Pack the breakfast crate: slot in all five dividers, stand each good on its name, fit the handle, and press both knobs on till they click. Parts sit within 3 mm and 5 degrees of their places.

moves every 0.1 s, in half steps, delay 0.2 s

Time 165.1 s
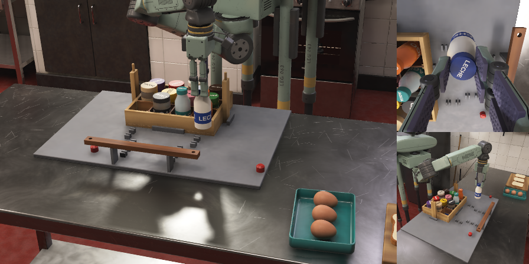C528 R490668627500600499469499405030e450636703

R423478581e469508585
R423478581
R425480581
R425488581
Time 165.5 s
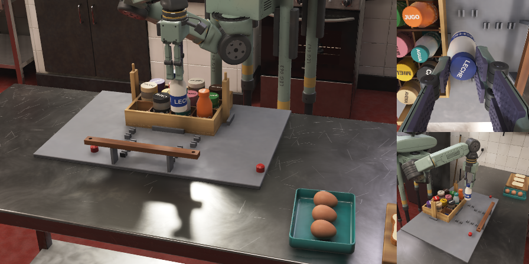C528 R473663644500600499469499405030e442637721

R423496581
R427506578e488522581
R435518569e496514580
R454542549e503506575
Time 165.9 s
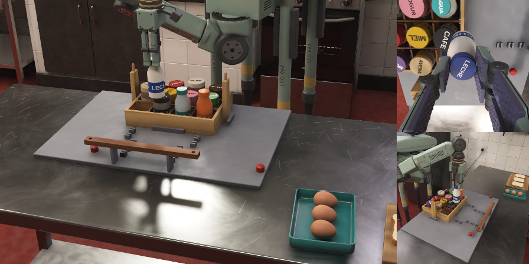C528 R457660661500600499469499405030e437641739

R473566529e502512557
R486586513e493530538
R496586503e487540521
R500568500e490532512
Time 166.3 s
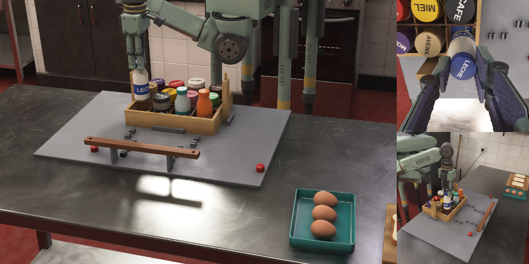C528 R446669672500600500469500405030e436644755

R500542500
R500522500
R500512500500500500510
hold
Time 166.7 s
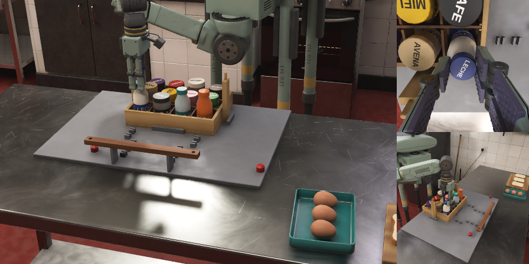C528 R446684672500600500469500405030e434651758

hold
hold
hold
hold
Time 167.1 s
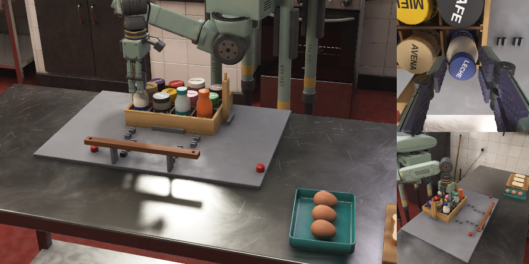C528 R446686672500600500469500405040e434651758

R502480500
R502458500
R501448492
R500452478
R503470449
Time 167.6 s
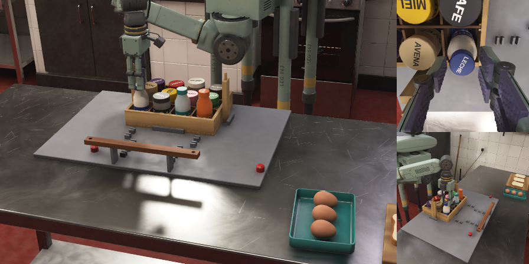C528 R446681672500600500469500405040e435649757

R506490420
R507510403
R506518397
R506522395
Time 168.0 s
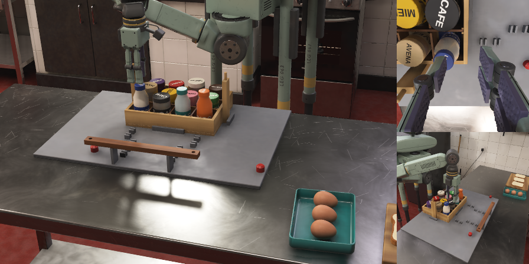C528 R446674662500600500469500405040e435644746

R506524397498500500500
R506524399
R506524397
R506526399
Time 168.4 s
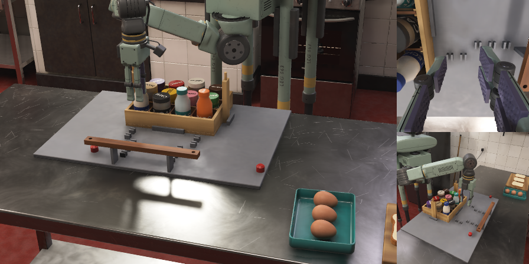C528 R448679640500600501469501405040e437644725

R504528400
R504534408
R504540422
R503540449
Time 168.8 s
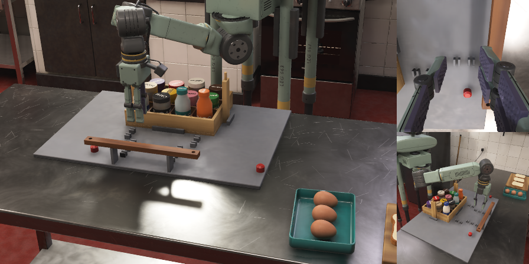C528 R450684618500600501469501405040e443647704

R500532476
R499518492
hold
hold
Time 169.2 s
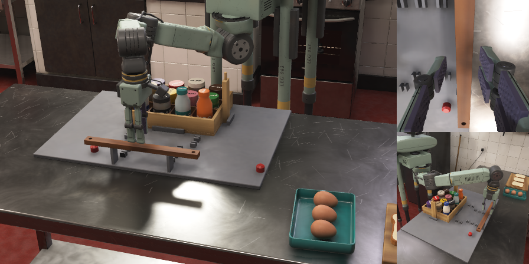C528 R450692606500600501469501405040e447652694

hold
R498518500
R498534500
R498538500
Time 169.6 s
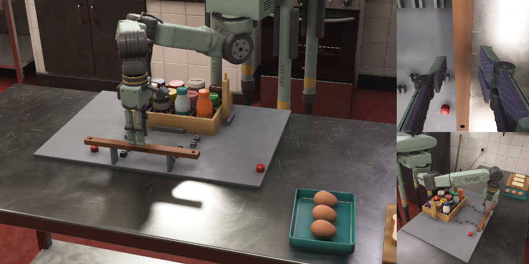C528 R451692606500600500469500405040e447652694

R500530500500500500471
R500520500
R502514500
hold
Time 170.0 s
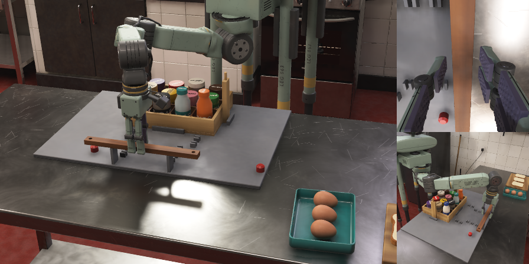C528 R450699606500600500469500405039e445655695

R500502500
hold
hold
R500480500
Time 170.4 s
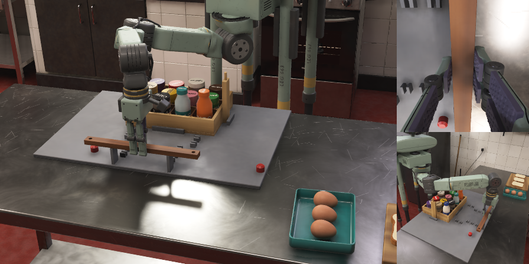C528 R450701606500600500469500405023e445656695

R500460502
R507444515
R512440532
R518446556
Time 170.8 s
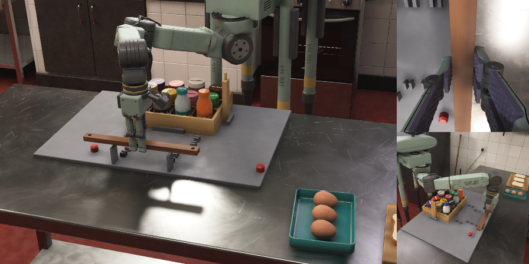C528 R450697606500600500469500405022e445654695

R524454579
R528462588
R531468594
R531470596
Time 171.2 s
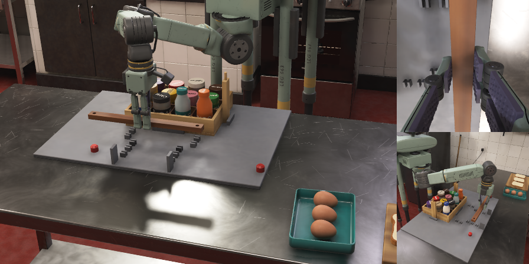C528 R454685618499600499469499405022e442647705

R531470594
R531472592
R531472592
R531470594
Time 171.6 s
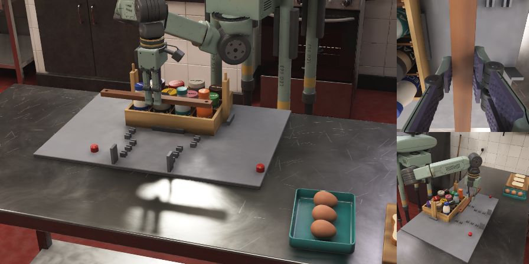C528 R461678638499600499469499405022e438643722

R531470592e501486575
R531472594e506486576
R531474594
R528484586
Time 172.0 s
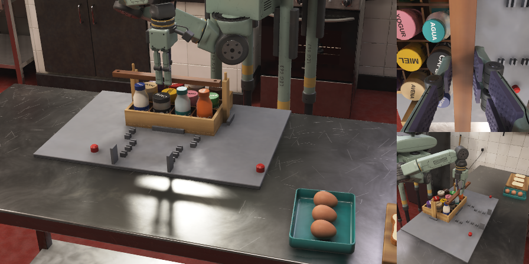C528 R467672658499600499469499405022e437640739

R526496575
R518508554
R510516531
R504514511
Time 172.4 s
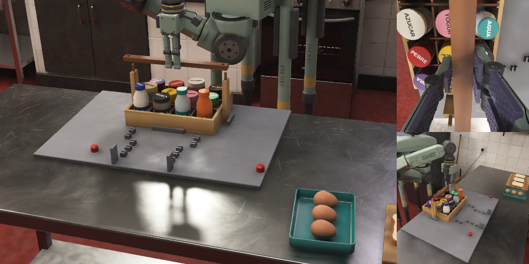C528 R473669677499600499469499405022e438640754

hold
hold
hold
R500508500
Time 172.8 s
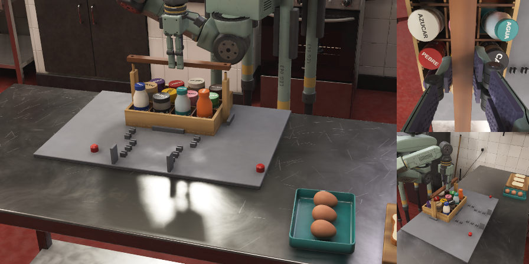C528 R474671681500600500469500405022e438642757

R500514502
R500516500
R500514500
R500520500
R500526500
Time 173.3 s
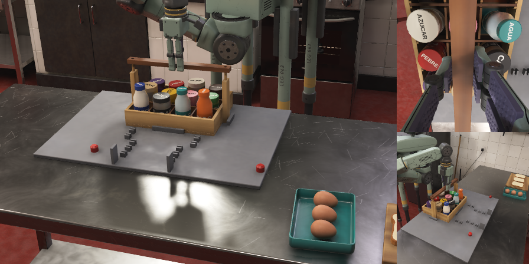C528 R474673681500600500469500405022e437643757

R500526500
R500520500
R500510500
hold
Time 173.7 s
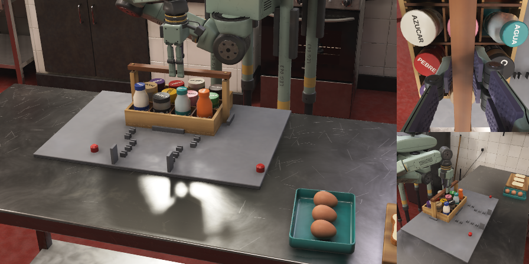C528 R474679681500600500469500405022e436646757

hold
R500502500500500500511
hold
hold
hold
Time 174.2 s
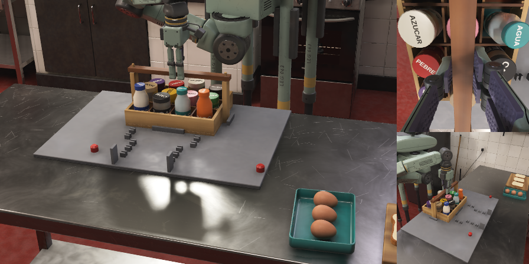C528 R474680681500600500469500405023e436646758

hold
hold
R500488500
R500468500
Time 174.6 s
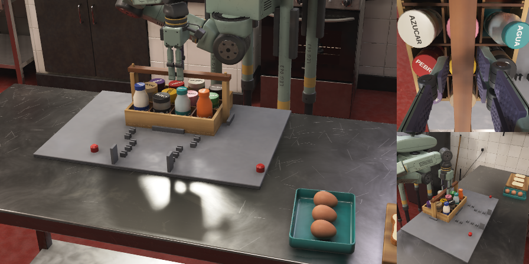C528 R474680681500600500469500405033e436647758

R503456493500500500503
R509456484
R524468463e513460461
R541486436
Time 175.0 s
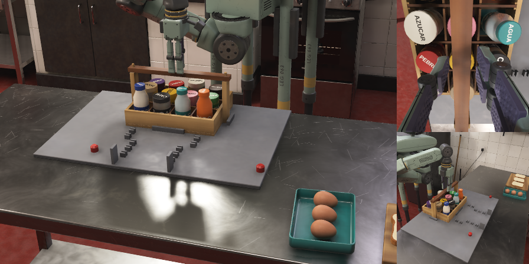C528 R475673680500600500469500405036e437644756

R552504417
R553514411e501496392
R553522413e500512386
R553530413e502526384
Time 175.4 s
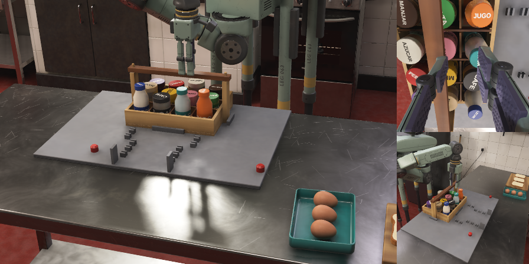C528 R484671666500600501469501405037e440635743

R555534411e511522390
R553534413e523510404
R553536413
R552536416e530522407
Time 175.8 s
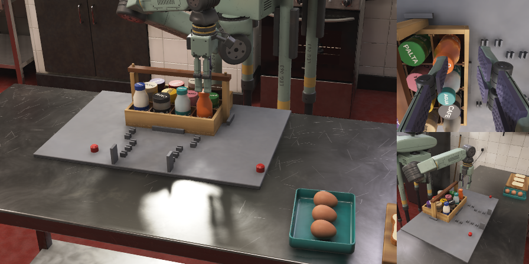C528 R496677647500600501469501405037e441639718

R553536413e531538401
R553538413e538534408
R553538413
R553538413
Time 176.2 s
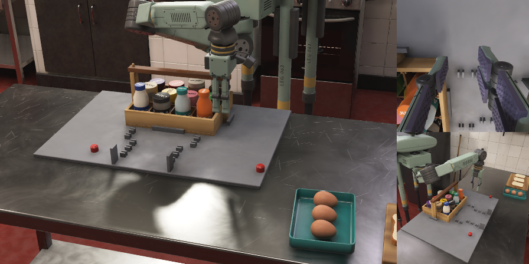C528 R508684629500600501469501405037e449643697

R552538416
R552538414
R548542418
R546546427
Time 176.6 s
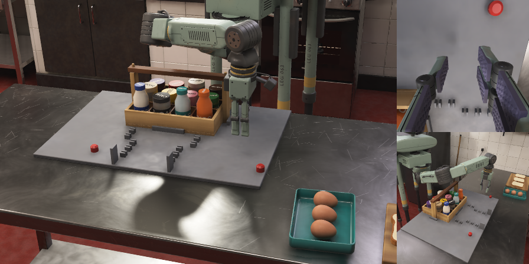C528 R519692610500600501469501405037e461647680

R533546445
R519540468
R508528486
R501514496
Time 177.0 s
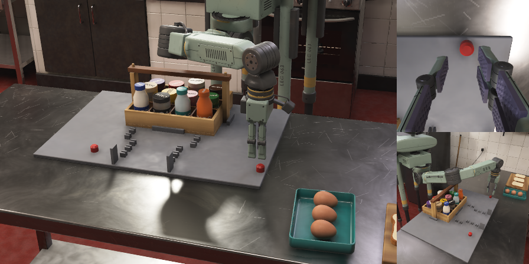C528 R528701597500600501469501405037e473652668

hold
hold
hold
R500526500
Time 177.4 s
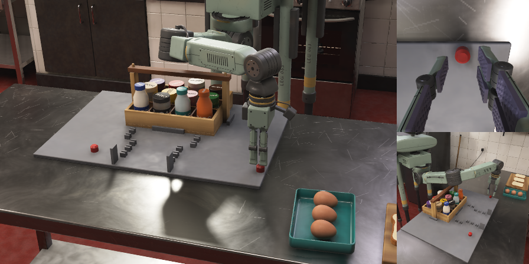C528 R528704596500600500469500405037e474654667

R500548500500500500473
R500542500
R500520500
hold
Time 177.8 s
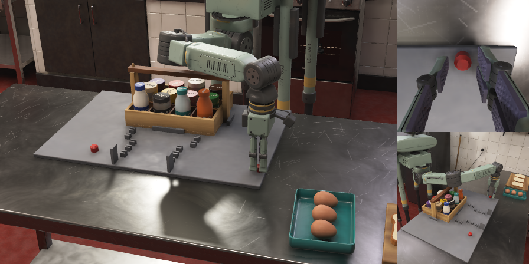C528 R528710596500600500469500405033e473656667

R500502500
hold
hold
R500482500
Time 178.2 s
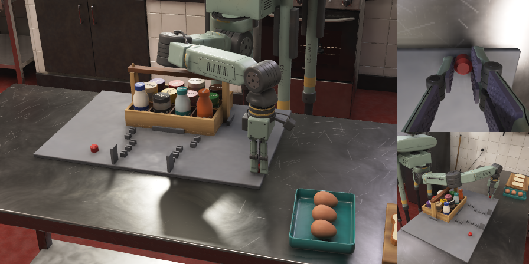C528 R528711596500600500469500405020e473658667

R498458502
R497438517
R492436534
R486436557
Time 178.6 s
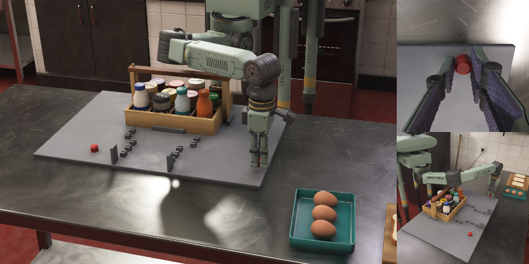C528 R528706596500600500469500405019e473656667

R481444577
R477450587
R477454589
R478456591
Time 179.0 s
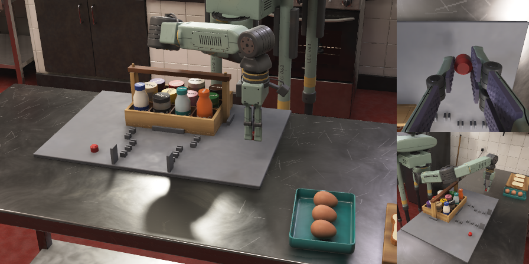C528 R525692610500600499469499405019e466648675

R476454594
R478456591
R477458589
R476456592
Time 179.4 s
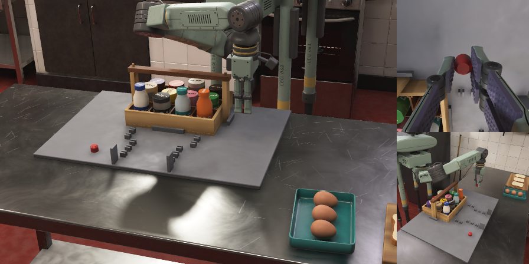C528 R519682630500600499469499405019e456642688

R478456591
R478456593
R478460591
R479468585
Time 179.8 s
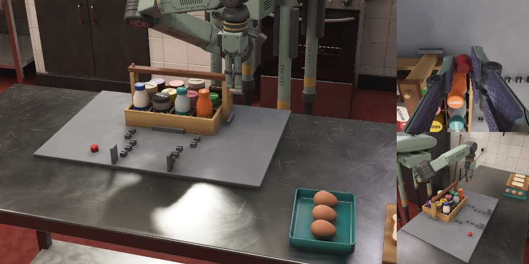C528 R514673650500600499469499405019e448638703

R481480577
R485498553
R491512530
R496512513
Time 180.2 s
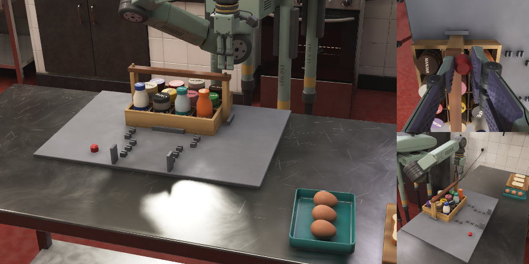C528 R510667667500600499469499405019e443638716

hold
hold
hold
R500508500
R500516500
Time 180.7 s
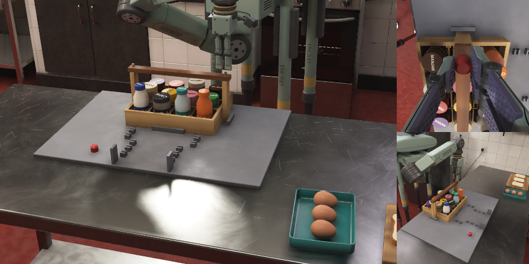C528 R509669670500600500469500405019e441639719

R500516500
R500514500
R500514500
R500514500
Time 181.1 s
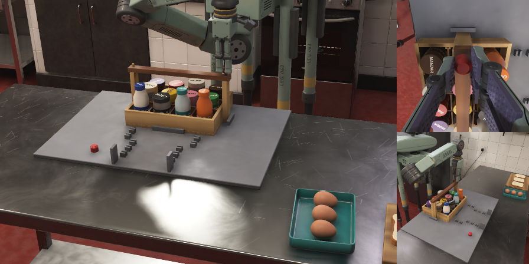C528 R509672670500600500469500405019e440640719

R500508500
hold
R500502500
hold
R500502500500500500510
hold
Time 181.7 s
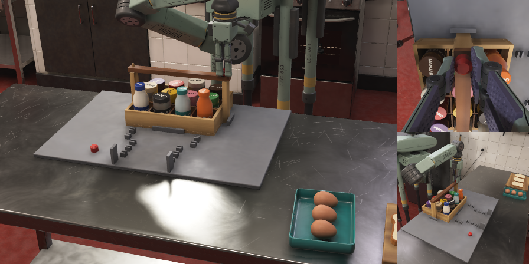C528 R509674670500600500469500405019e440642719

hold
R500500500
R500498500
R500490500
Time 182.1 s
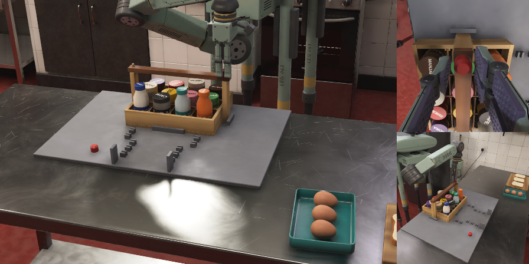C528 R509674670500600500469500405029e439642719

R500482500
R500480500
R500482498
R500490500
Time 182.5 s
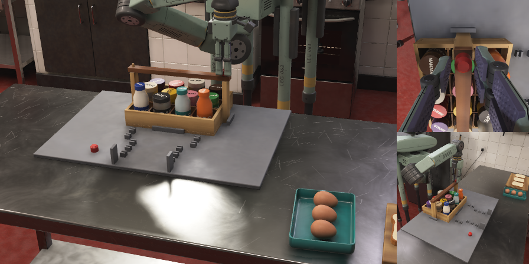C528 R509672670500600500469500405030e440641719

R500496500
hold
R500500500500500500470
hold
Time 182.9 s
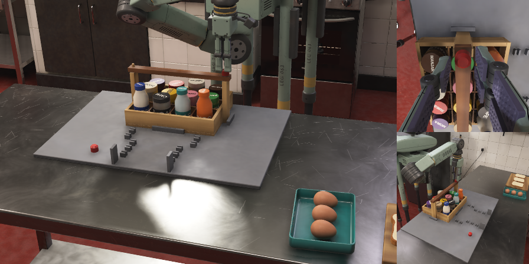C528 R509670670500600500469500405030e441640719

hold
hold
hold
hold
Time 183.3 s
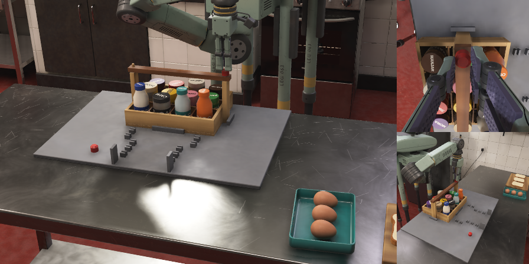C528 R509670670500600500469500405014e441640719

hold
hold
hold
R500506500
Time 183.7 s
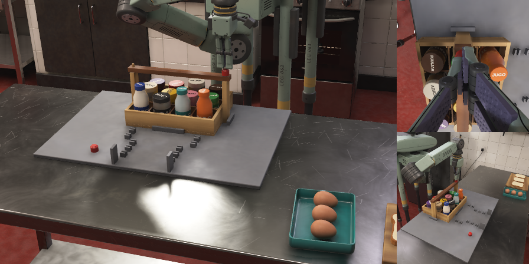C528 R509670670500600500469500405000e441640719

R500512500
R500516500
R500520500
R500528500
